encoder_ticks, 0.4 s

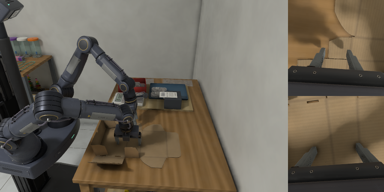R joints -7 53 21 77 -24 58 -63, 534 10 17, -4 26 -96, 99 14 0, 102. L joints -11 33 -7 97 -22 43 28, 524 182 36, 19 -4 -98, 16 -98 7, 55. Torso joints 367. Base. Camera 791 -771 741, -19 85 -48, 98 22 0
1967,2655,2286,2920,1772,2708,1331,102,1925,2420,1969,3148,1802,2539,2366,55,367,0,0,2048

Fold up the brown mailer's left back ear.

1970,2668,2280,2934,1767,2683,1333,102,1929,2432,1967,3152,1800,2522,2367,55,366,0,0,2048
